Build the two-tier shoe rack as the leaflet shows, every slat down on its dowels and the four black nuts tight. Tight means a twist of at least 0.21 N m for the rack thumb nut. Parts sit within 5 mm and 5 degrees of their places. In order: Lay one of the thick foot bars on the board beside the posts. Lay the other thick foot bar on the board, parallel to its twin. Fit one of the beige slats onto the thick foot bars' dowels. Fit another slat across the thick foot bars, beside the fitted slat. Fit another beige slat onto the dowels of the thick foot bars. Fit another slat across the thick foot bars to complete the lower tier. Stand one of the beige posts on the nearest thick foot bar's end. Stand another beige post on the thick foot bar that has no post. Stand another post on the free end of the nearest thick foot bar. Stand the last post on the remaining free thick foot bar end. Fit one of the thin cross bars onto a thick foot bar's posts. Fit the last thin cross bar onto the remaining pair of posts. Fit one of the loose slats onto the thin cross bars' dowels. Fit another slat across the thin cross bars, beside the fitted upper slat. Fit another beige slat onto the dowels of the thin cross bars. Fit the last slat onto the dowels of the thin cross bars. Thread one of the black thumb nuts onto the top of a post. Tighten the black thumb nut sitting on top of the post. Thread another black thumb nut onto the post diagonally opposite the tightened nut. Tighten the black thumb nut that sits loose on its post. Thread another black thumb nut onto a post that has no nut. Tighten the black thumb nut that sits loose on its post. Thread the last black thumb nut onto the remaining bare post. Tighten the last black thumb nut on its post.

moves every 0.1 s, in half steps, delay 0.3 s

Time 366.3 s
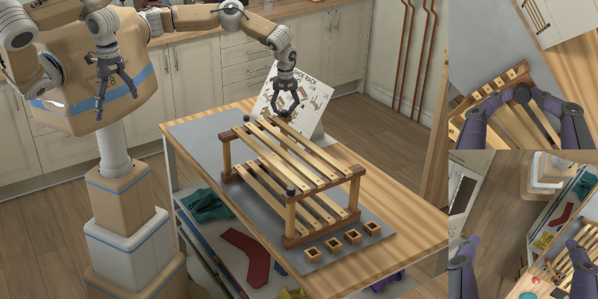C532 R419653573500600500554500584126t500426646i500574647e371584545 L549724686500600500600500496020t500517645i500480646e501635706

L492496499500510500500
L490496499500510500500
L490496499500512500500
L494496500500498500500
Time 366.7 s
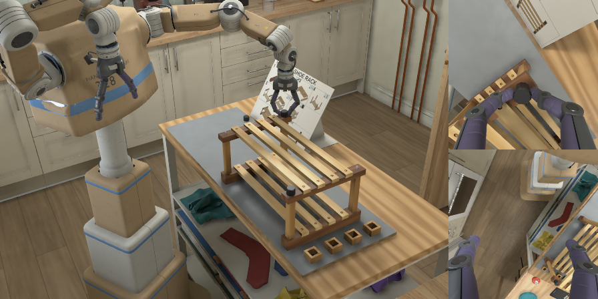C532 R419653573500600500554500584126t500426646i500574647e371584545 L549724686500600500599500488020t500517645i500480646e500634706

hold
hold
hold
hold
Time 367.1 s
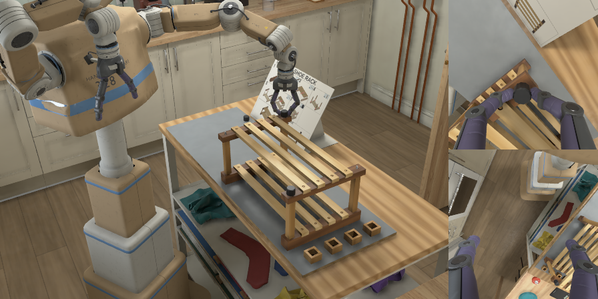C532 R419653573500600500554500584126t500426646i500574647e371584545 L549724686499600500599501487020t500517645i500480646e500634706

Lt500479490i500533483
Lt500495498i500509497
Lt500502500i500499500
Lt500503500i500496500
Lt500506500i500493500
Lt500509500i500491500
Li500495500
Lt500504500
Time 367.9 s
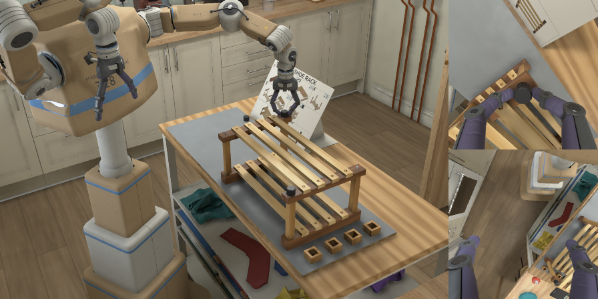C532 R419653573500600500554500584126t500426646i500574647e371584545 L549724686499600500599501487025t500521646i500479646e500634706

L494492502
L494480502
L491468509
L482462535500498500500e499484542
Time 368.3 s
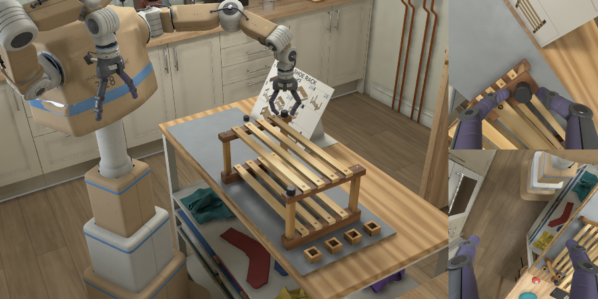C532 R419653573500600500554500584126t500426646i500574647e371584545 L549724685499600500599501487040t500529646i500472646e500634706

L470472562e495484574
L463504582500498500500
L460532592500496500500
L460546594
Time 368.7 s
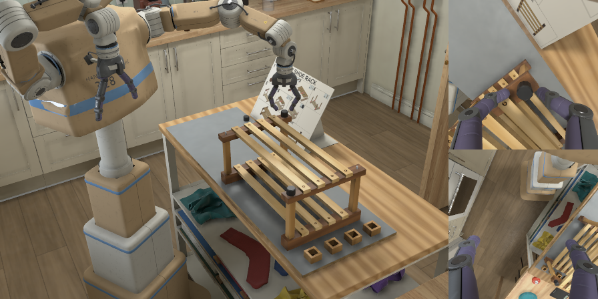C532 R419653573500600500554500584126t500426646i500574647e371584545 L547719689500600500599500487040t500529646i500472646e500631711

L462550594500498500500
L460550592500498500500
L460548590500496500500
L460550594
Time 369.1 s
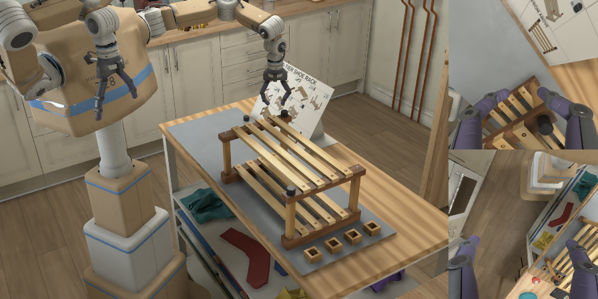C532 R419653573500600500554500584126t500426646i500574647e371585546 L540724707500600500599500489040t500529646i500472646e497632732

L460548594500498500500
L460548596500496500500
L462548590
L460550594500496500500
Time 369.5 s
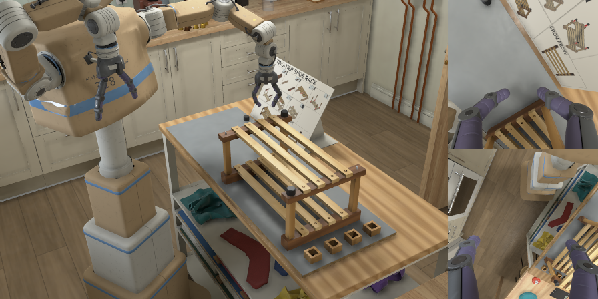C532 R419653573500600500554500584126t500426646i500574647e371585546 L533735726500600500600500491040t500529646i500472646e490638747

L460548592
L460548594500496498500
L462546592
L462546590500498498500
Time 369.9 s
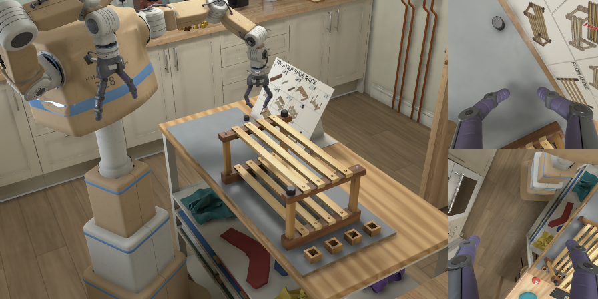C532 R419653573500600500554500584126t500426646i500574647e371585546 L525747746499600500600501494040t500529646i500472646e483642757

L465542582500498498500
L472534566e490530503
L479520545
L486508523502498500500
